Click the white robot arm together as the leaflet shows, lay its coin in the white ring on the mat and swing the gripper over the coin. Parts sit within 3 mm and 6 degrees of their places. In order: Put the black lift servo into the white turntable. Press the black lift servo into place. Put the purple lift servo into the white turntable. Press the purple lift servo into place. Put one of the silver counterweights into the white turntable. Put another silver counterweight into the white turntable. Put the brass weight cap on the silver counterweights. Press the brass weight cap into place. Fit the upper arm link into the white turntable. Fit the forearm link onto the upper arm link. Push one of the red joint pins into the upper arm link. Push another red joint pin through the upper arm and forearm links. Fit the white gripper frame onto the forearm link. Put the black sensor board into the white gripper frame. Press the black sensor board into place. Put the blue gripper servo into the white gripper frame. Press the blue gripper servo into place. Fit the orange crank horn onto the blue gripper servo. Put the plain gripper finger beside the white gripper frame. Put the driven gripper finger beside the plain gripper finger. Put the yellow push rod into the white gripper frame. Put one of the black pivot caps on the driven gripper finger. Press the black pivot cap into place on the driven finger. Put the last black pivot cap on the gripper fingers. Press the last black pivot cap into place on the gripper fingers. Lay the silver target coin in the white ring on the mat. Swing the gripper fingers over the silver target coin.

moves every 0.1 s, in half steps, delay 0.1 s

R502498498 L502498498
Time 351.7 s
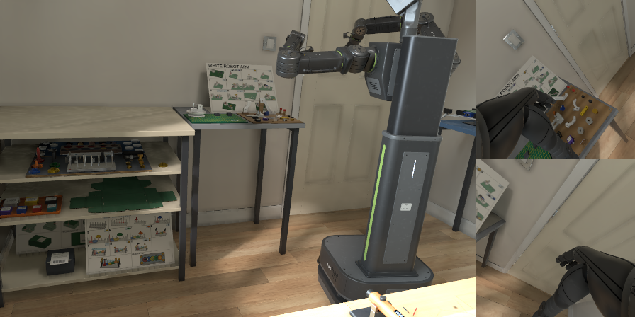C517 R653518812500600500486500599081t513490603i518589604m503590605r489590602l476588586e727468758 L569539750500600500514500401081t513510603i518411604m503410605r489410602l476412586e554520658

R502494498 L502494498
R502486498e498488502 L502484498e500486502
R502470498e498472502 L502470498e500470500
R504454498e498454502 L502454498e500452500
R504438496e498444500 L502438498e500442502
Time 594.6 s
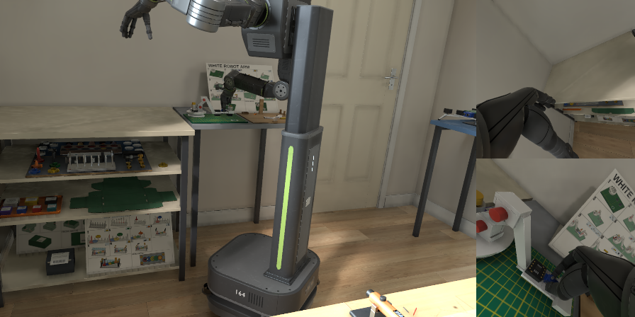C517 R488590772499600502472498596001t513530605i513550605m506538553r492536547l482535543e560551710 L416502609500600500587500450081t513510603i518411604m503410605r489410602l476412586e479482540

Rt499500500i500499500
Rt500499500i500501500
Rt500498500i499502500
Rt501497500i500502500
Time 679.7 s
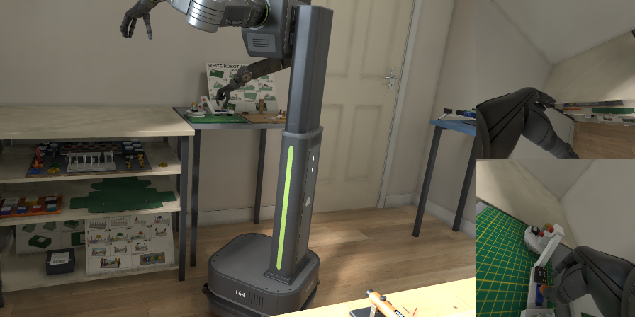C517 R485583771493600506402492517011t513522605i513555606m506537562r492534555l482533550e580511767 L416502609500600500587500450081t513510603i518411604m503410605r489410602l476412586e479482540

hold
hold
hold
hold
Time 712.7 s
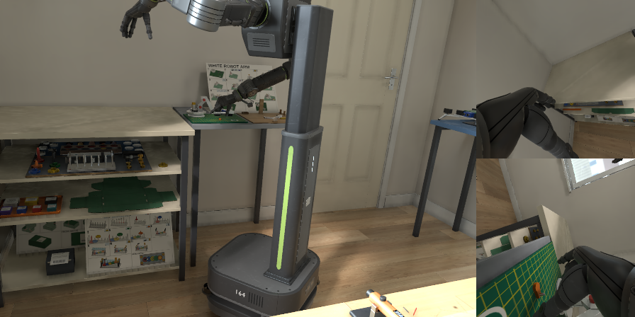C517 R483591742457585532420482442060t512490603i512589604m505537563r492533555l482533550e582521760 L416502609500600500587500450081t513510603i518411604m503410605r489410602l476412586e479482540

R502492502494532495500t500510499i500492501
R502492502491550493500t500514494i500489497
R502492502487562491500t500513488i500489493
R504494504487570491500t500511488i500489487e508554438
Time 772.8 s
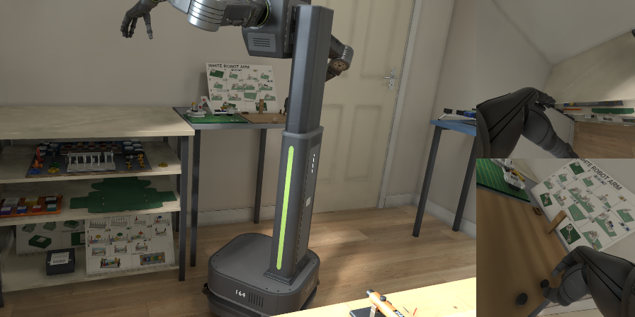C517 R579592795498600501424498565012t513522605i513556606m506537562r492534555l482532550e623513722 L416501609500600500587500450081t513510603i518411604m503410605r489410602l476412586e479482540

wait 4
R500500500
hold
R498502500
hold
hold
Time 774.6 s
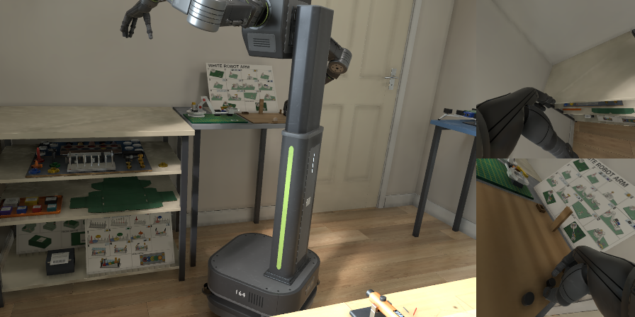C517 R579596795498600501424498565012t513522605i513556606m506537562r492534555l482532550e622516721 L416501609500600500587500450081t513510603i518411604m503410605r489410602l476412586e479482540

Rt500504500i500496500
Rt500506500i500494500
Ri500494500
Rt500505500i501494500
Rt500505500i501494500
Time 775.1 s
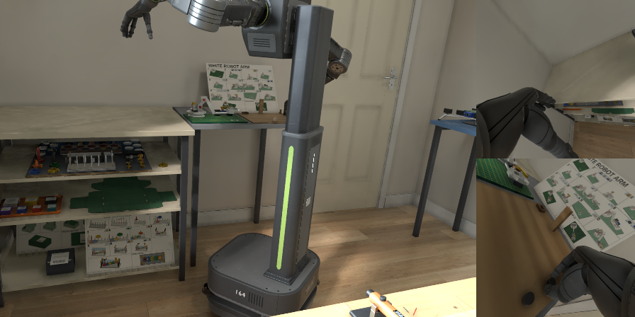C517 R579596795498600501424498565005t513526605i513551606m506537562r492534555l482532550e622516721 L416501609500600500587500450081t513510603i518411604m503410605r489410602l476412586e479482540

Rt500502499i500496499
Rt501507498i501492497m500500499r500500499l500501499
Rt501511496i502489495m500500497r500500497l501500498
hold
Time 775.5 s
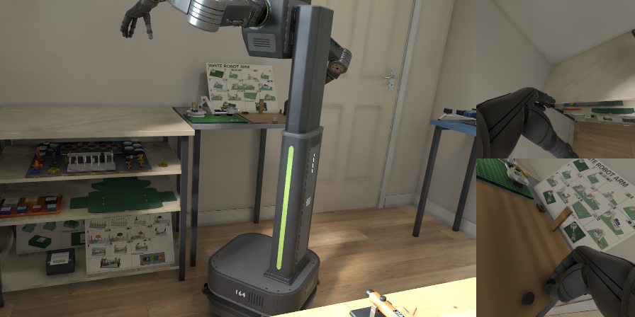C517 R579596795498600501424498565003t513527605i513549606m506537561r492534555l482533549e622516721 L416501609500600500587500450081t513510603i518411604m503410605r489410602l476412586e479482540

Ri501492497m500500497l501500498
Rt500503499m500500497r500500498l500500498
Rt500503499i500497499r500500498l500500498
Rt500499502i500502502m500500504r500500503l499500503
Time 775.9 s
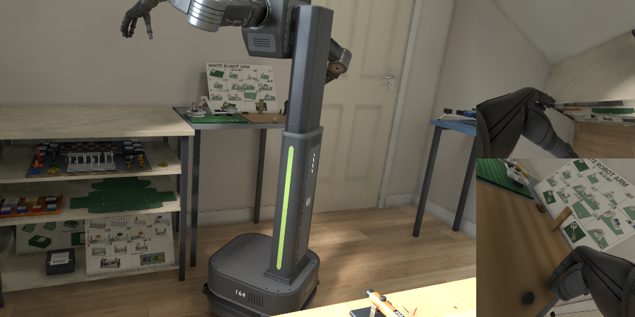C517 R579596795498600501424498565000t513533603i514543603m506537558r492534552l483533546e622516721 L416501609500600500587500450081t513510603i518411604m503410605r489410602l476412586e479482540

Rt500500502
Rt500501501i500500501
Rt500504500i500497500
Rt500504499i500497499
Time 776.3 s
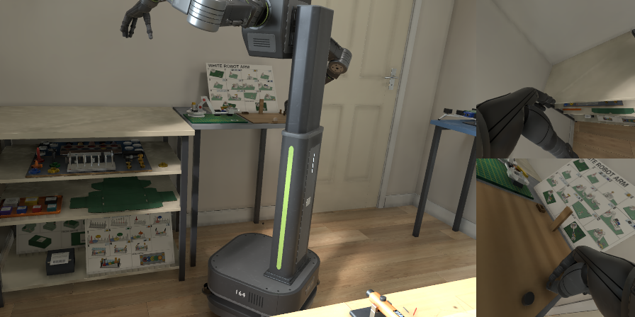C517 R579596795498600501424498565000t513533605i514545605m506537562r492534555l482533550e622516721 L416501609500600500587500450081t513510603i518411604m503410605r489410602l476412586e479482540

Rt501508497i501493497m500500498r500500498l501500499
Rt501509497i502491497m500500497l501500498
Rt501504499i501496499r500500497
Rm500500497l500500498
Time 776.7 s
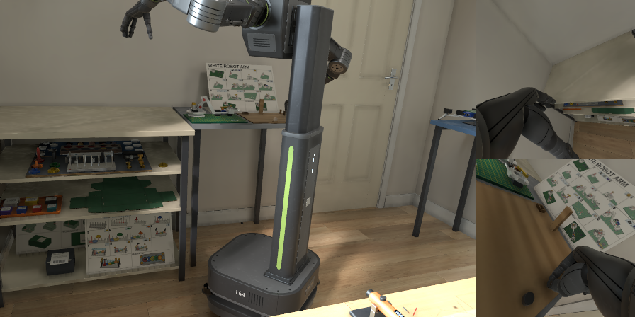C517 R579596795498600501424498565000t513535604i515543605m506537560r492534554l482533548e622516721 L416501609500600500587500450081t513510603i518411604m503410605r489410602l476412586e479482540

Rr500500498
Rr499501498l500501499
Rl500501499
hold
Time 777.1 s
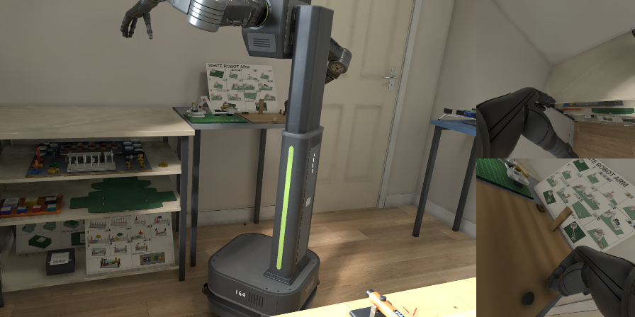C517 R579596795498600501424498565000t513534605i514543605m506537557r492534551l482533547e622516721 L416501609500600500587500450081t513510603i518411604m503410605r489410602l476412586e479482540

Ri500497499
Rt500503498i500498499
Rt500497499i499504500m500500502r500500502l500500501
Rt500489500i499511500m500500504r500501503l500499503
Rt500487500i499513500m500500505r500500503
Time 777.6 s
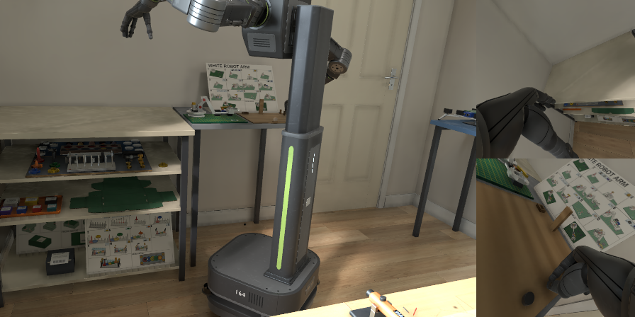C517 R579596795498600501424498565000t513533604i514545605m506537558r491534552l482534547e622516721 L416501609500600500587500450081t513510603i518411604m503410605r489410602l476412586e479482540

Rm500500503
Rt500495500i499506500r500500501l501500501
Rr500500501l501500501
hold
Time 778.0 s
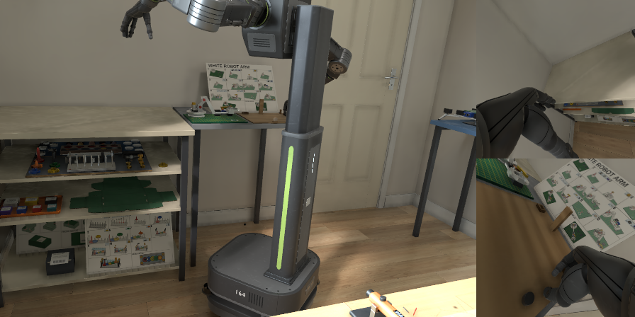C517 R579596795498600501424498565013t513521604i513557605m506537562r491535554l482533549e622516721 L416501609500600500587500450081t513510603i518411604m503410605r489410602l476412586e479482540

R500496500
R500488500r500499501e503500494
R502480500e503500488
R502478500e501504486
R502480500e501504486
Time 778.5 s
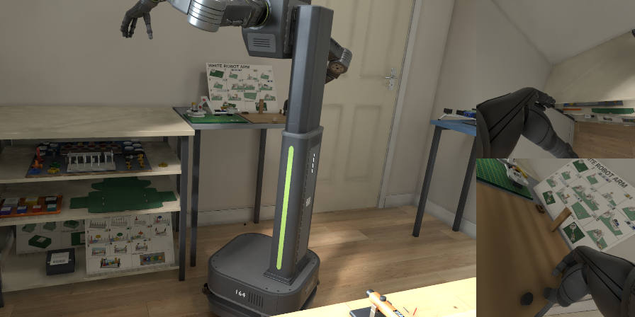C517 R579594795498600501424498565013t513521604i512558605m506537562r491534555l482533550e622515721 L416501609500600500587500450081t513510603i518411604m503410605r489410602l476412586e479482540

hold
hold
hold
hold
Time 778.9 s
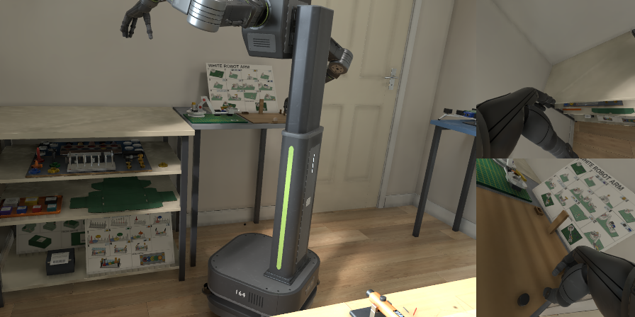C517 R579592795498600501424498565013t513521604i512558605m506537562r491534556l482533550e622516719 L416501609500600500587500450081t513510603i518411604m503410605r489410602l476412586e479482540

hold
R500496500
hold
hold
R500502500
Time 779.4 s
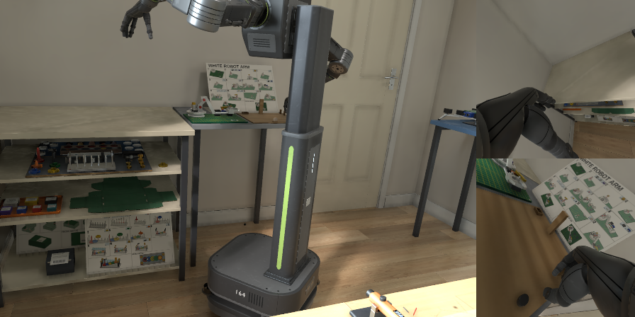C517 R579592795498600501424498565013t513521604i512558605m506537562r491534556l482533550e622516719 L416501609500600500587500450081t513510603i518411604m503410605r489410602l476412586e479482540

hold
hold
hold
hold
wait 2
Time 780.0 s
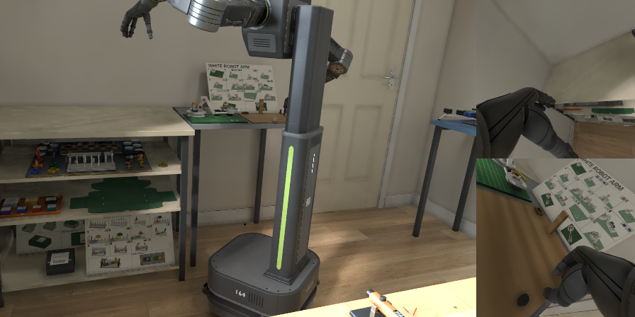C517 R579592795498600501424498565013t513521604i512558605m506537562r491534556l482533550e622516719 L416501609500600500587500450081t513510603i518411604m503410605r489410602l476412586e479482540

hold
R500488500e499504492
R500474500500498500500e498510484
R500452500500494500500e496514476
R500434496500490500500e495516471
R501410494500484498500e500508474
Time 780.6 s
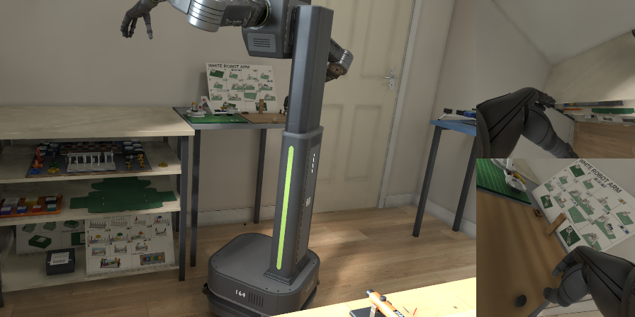C517 R579589795498600501423498564013t513521604i512558605m506537562r491534556l482533550e622517717 L416501609500600500587500450081t513510603i518411604m503410605r489410602l476412586e479482540

R501394488498478498500e500508474
R500388476498476498500e499508472
R501392464498474498500e503502468
R501418446498476500500
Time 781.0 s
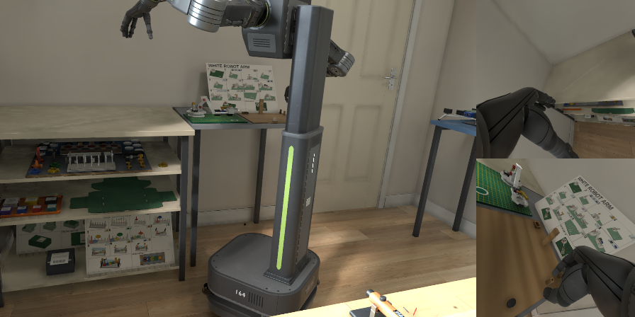C517 R579574793499600501417499556013t513521604i512558605m506537562r491534556l482533550e622518713 L416501609500600500587500450081t513510603i518411604m503410605r489410602l476412586e479482540

R502448432498480500500
R503478430498484500500
R502496438498488500500
R500508456e499502464
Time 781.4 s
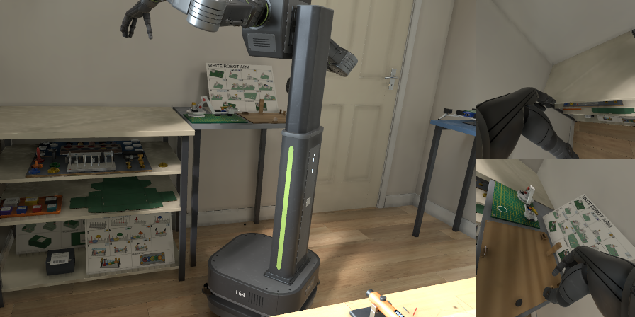C517 R579563784500600501411499547013t513521604i512558605m506537562r491534556l482533550e623517705 L416501609500600500587500450081t513510603i518411604m503410605r489410602l476412586e479482540

R500514474498494500500e490514477
R499514488
hold
hold
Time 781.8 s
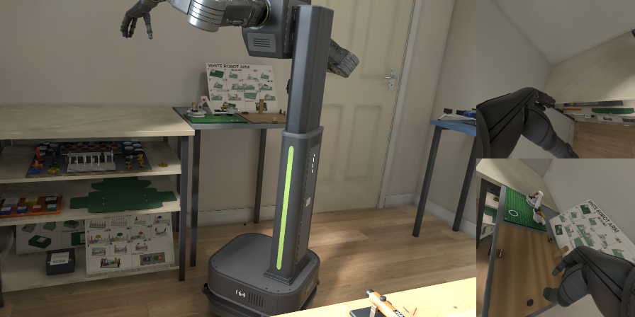C517 R579565778500600500410500543013t513521604i512558605m506537562r491534556l482533550e622518701 L416501609500600500587500450081t513510603i518411604m503410605r489410602l476412586e479482540

hold
hold
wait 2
R505494507
R509492515502500498500
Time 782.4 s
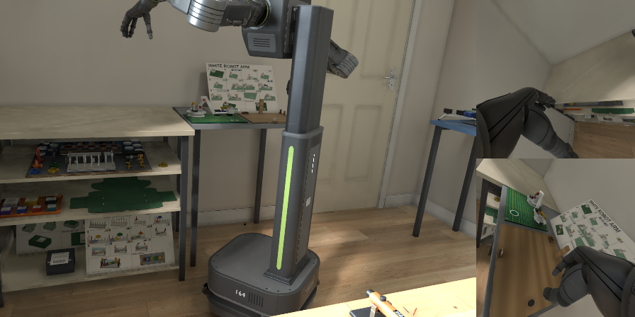C517 R579565778500600500410500543013t513521604i512558605m506537562r491534556l482533550e622519701 L416501609500600500587500450081t513510603i518411604m503410605r489410602l476412586e479482540

R516506524506500499500
R519530530510500497500
R518564526515500495500
R512592519517500494500
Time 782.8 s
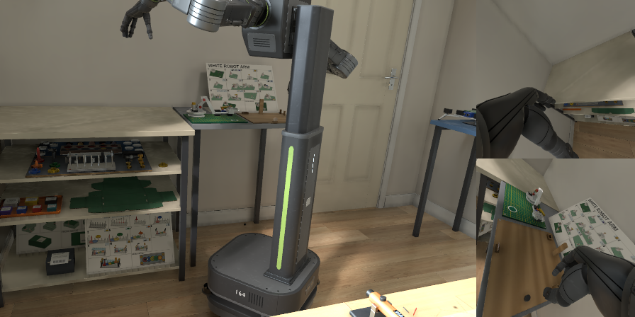C517 R581567782501600503410500543013t513521604i512558605m506537562r491534556l482533550e622519702 L416501609500600500587500450081t513510603i518411604m503410605r489410602l476412586e479482540

R507604511519500494500
R504602504517500494500
R502588500515500493500
R500574498511500495500
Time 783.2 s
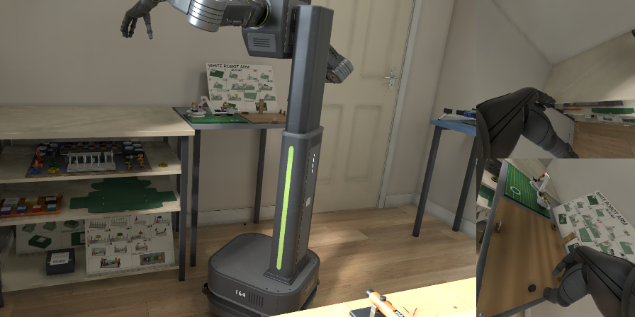C517 R583582784504599512409498542013t513521604i512558605m506537562r491534556l482533550e617525701 L416501609500600500587500450081t513510603i518411604m503410605r489410602l476412586e479482540

R498556500508500497500
R500540500
R500524500
hold
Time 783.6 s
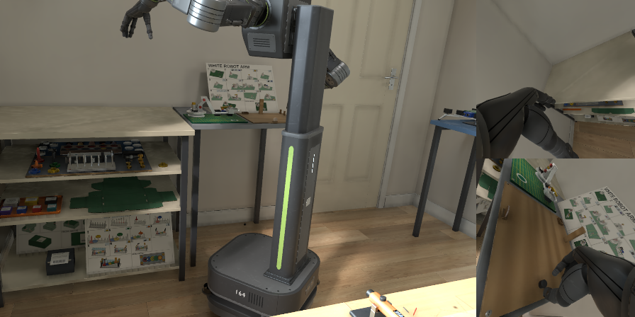C517 R583591784506599516409498542013t513521604i512558605m506537562r491534556l482533550e614529700 L416501609500600500587500450081t513510603i518411604m503410605r489410602l476412586e479482540

hold
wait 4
R500508500
R500518500
R500524502
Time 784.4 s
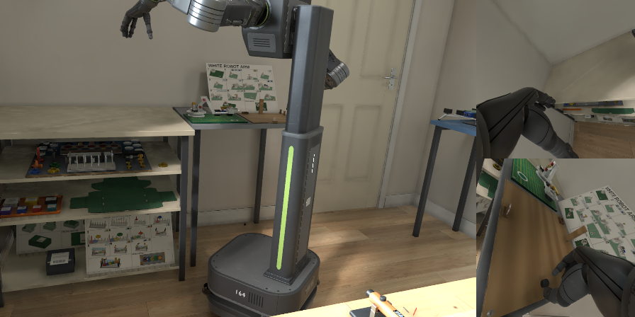C517 R583592784506598516409498542013t513521604i512558605m506537562r491534556l482533550e613529700 L416501609500600500587500450081t513510603i518411604m503410605r489410602l476412586e479482540

R500522502
R500516502
hold
hold
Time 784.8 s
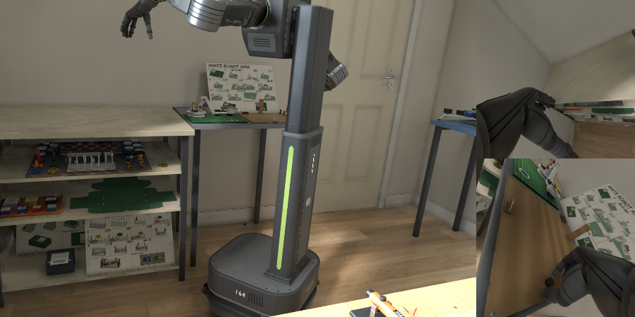C517 R583595784506598516409498542013t513521604i512558605m506537562r491534556l482533550e612530700 L416501609500600500587500450081t513510603i518411604m503410605r489410602l476412586e479482540

hold
Rt500502500i500498500
Rt500504500i500496500
Ri500496500
Rt500504500i500496500
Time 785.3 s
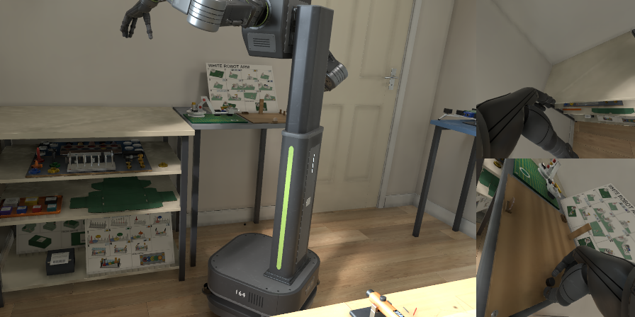C517 R583596784506598516409498542010t512523604i513556605m506537562r491534556l482533550e612530700 L416501609500600500587500450081t513510603i518411604m503410605r489410602l476412586e479482540

Rt500504500i500496500
Ri500496500
Rt500504500i500495500
Rt501504500i501494500
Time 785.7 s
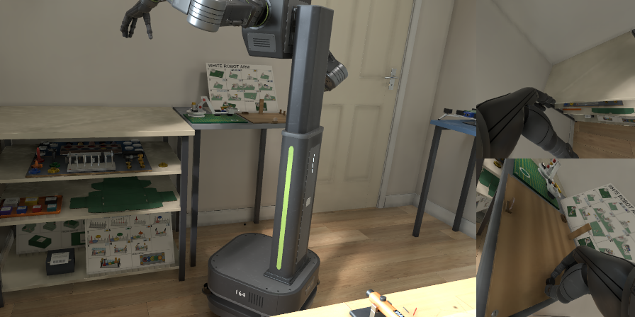C517 R583596784506598516409498542005t512526604i513552606m506537562r491534556l482533550e612530700 L416501609500600500587500450081t513510603i518411604m503410605r489410602l476412586e479482540

Rt501502499i501497499
Rt501506498i501493497m500500499r500500498l500500499
Rt501510496i502489495m500500497l500500498
Ri502490497r500500497
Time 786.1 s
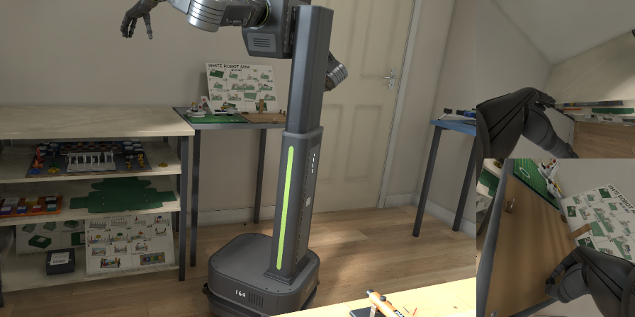C517 R583596784506598516409498542004t513527604i513549605m506537562r491534555l482533549e612530700 L416501609500600500587500450081t513510603i518411604m503410605r489410602l476412586e479482540

Rt501509498i501493498m500500497l501500498
Rt500506499i500496499m500500497r500500498l501500498
Rt501505499i500497499r500500498
Rm500500498
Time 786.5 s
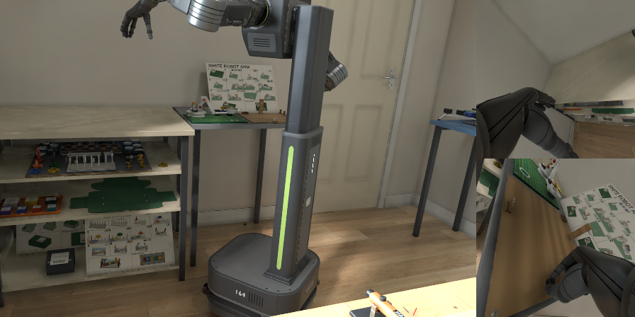C517 R583596784506598516409498542003t512527604i513550605m506537558r492534552l483533547e612530700 L416501609500600500587500450081t513510603i518411604m503410605r489410602l476412586e479482540

Rr500501499l500501499
Rt501504499r500501499
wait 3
R500488500
R498472500500498500500
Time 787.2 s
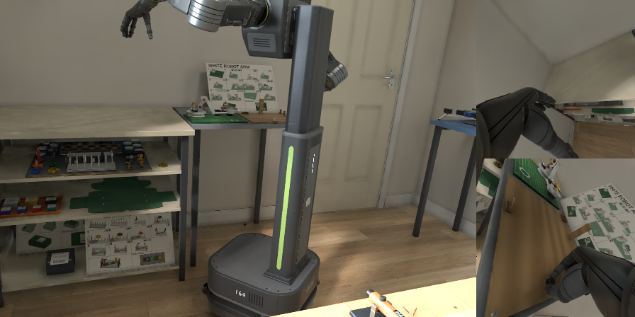C517 R583596784506598516409498542004t513527604i513550605m506537557r492534551l482534546e612530700 L416501609500600500587500450081t513510603i518411604m503410605r489410602l476412586e479482540

R490452499500492500500
R474436498500484500500
R446430495500476500500
R414432494500468500500t500505499i501495499
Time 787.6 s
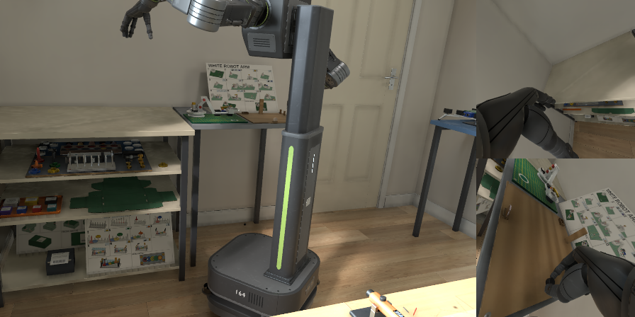C517 R581590784506598517408499540004t513527604i513550605m506537557r492534551l482534546e614528700 L416501609500600500587500450081t513510603i518411604m503410605r489410602l476412586e479482540

R380444491500460500500t500506498i501494498
R355458486500452500500t500507498i501493498m500500499r500501499l500500499
R339474485500446500500t501508497i501492497m500500498r500501498
R331484484498440502500t501509497i501491497l500501498e461524595
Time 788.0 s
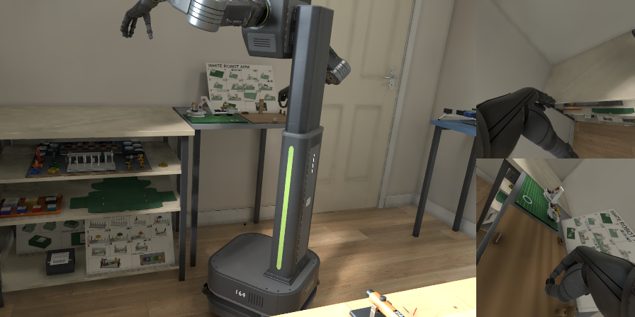C517 R566581783503598518402499521003t512527604i514550605m506537556r492535550l482534546e615527706 L416501609500600500587500450081t513510603i518411604m503410605r489410602l476412586e479482540

R327492483498438502500t501510497i501490497m500500498r500501498
R327496485498438502500m500501498
R329498486500438502500r500501498l500501499
R333500486500442502500
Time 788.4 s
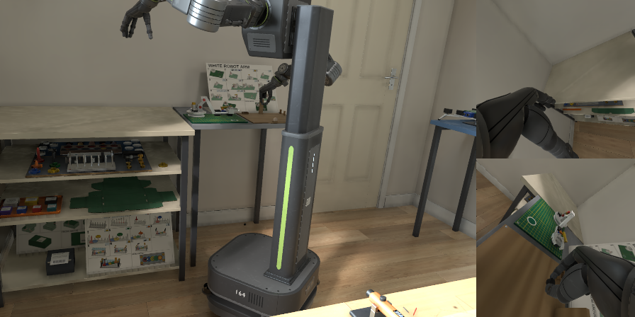C517 R539579780497599517401499489003t512528604i513549605m506537554r492536548l482535544e609531721 L416501609500600500587500450081t513510603i518411604m503410605r489410602l476412586e479482540

R345500487500446502500
R356500488500454500500
R374502490502462500500e408504578
R390504492502468502500e417498564
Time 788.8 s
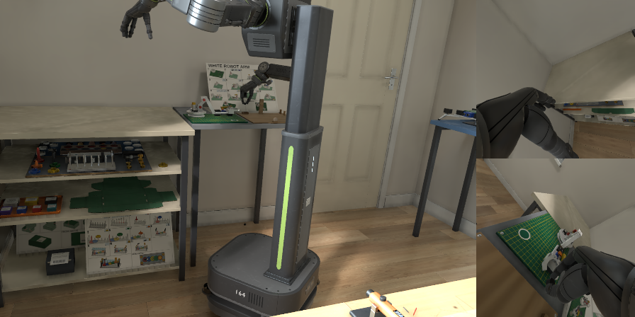C517 R513579778492599515408499461003t512528604i513549606m506538553r492536547l482536543e595533737 L416501609500600500587500450081t513510603i518411604m503410605r489410602l476412586e479482540

R410508493500476502500
R428510495500482502500
R452514495500488502500
R472516497
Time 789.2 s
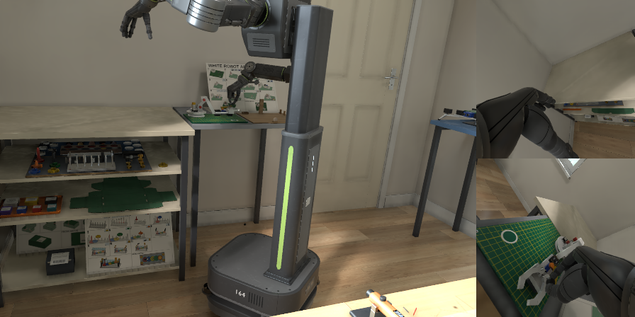C517 R498580777490599514415499448003t512528604i513549606m506538553r492536547l482536543e582533746 L416502609500600500587500450081t513510603i518411604m503410605r489410602l476412586e479482540

R488514497t501508498i501492497
Rt501505499i501495498r500500501l500499500
Rt501504499i501496498m500499502r500499502l500499501
R502500500l501499502
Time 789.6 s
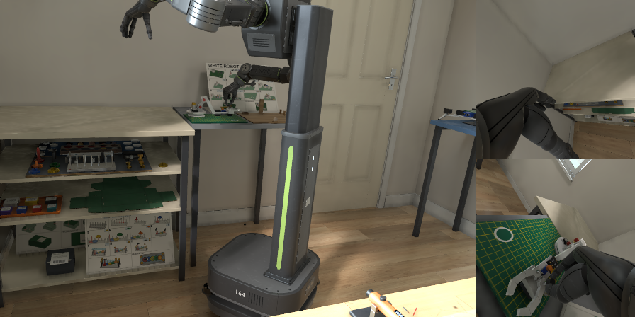C517 R494583776489598514417499445004t512527604i513549605m506538553r492536547l482535543e579534747 L416502609500600500587500450081t513510603i518411604m503410605r489410602l476412586e479482540

Rm500499503r500499502
Ri500496499l501499502
hold
hold
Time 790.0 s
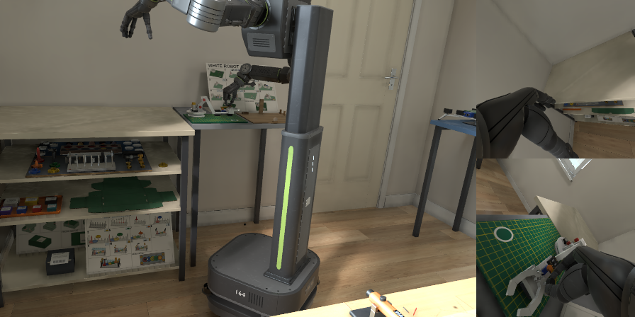C517 R494583777489598514417498445003t513527604i513550605m506537556r492535550l482534545e579534747 L416502609500600500587500450081t513510603i518411604m503410605r489410602l476412586e479482540

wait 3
R502498500
hold
hold
R504500498
R504500496502500502500
R504502496
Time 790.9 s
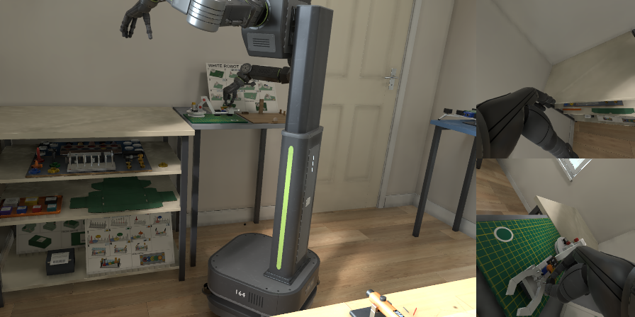C517 R494583777489598514417498445003t513527604i513550605m506537556r492535550l482534546e579534747 L416502609500600500587500450081t513510603i518411604m503410605r489410602l476412586e479482540

R504506496
R504510498
R504512498
R502512498
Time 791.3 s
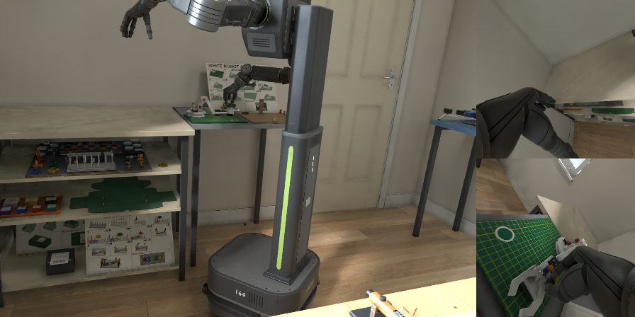C517 R494583776488598514416498445003t513527604i513550605m506537556r492535550l482534546e580535746 L416502609500600500587500450081t513510603i518411604m503410605r489410602l476412586e479482540

hold
hold
R502500500
hold
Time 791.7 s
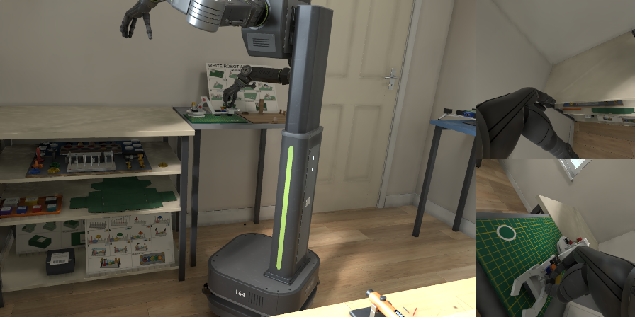C517 R494585776488598514417498445003t513527604i513550605m506537556r492535550l482534546e579535746 L416502609500600500587500450081t513510603i518411604m503410605r489410602l476412586e479482540

hold
Rt500502500i500498500
Rt499500500i500499500
Rt500499500i500501500
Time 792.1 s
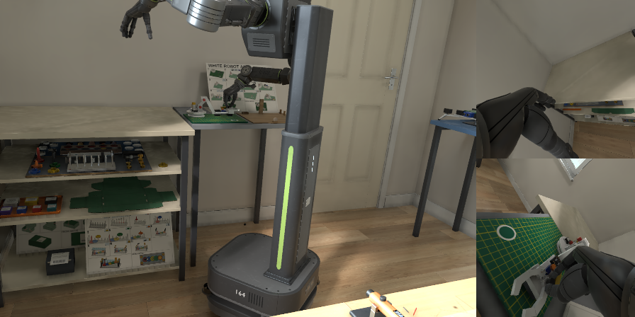C517 R494585776488598514417498445004t513527604i513550605m506537556r492535550l482534546e579535746 L416502609500600500587500450081t513510603i518411604m503410605r489410602l476412586e479482540

Rt500498500i500502500
Rt501498500
Ri500502500
Rt500499500i500502500m500500502r500500502l500500501
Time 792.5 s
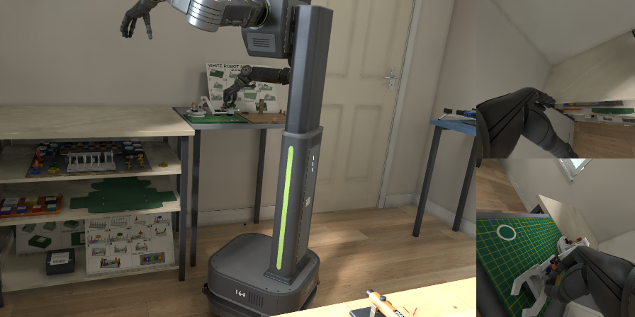C517 R494585776488598514417498445007t513525604i513552606m506537556r492535550l482534546e579535746 L416502609500600500587500450081t513510603i518411604m503410605r489410602l476412586e479482540

Rm500501503r500498503l500499502
Rm499501503l500499502
Rm499500502r500499503l500499502
R502498500m499500502
R502494500l500500502
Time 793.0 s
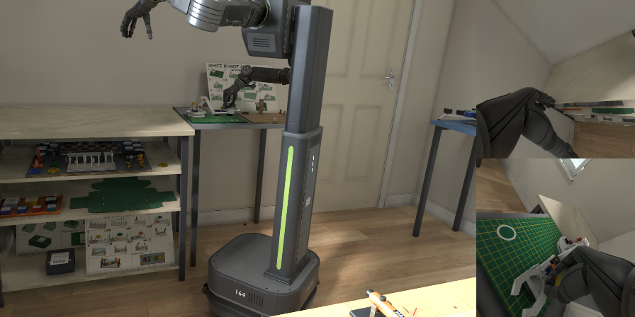C517 R494585776488598514417498445009t513525604i513554606m505537560r492533554l482532548e579535746 L416502609500600500587500450081t513510603i518411604m503410605r489410602l476412586e479482540

R502488500m500500502r500500501
R500482498r500500501
R494480495
R489484493
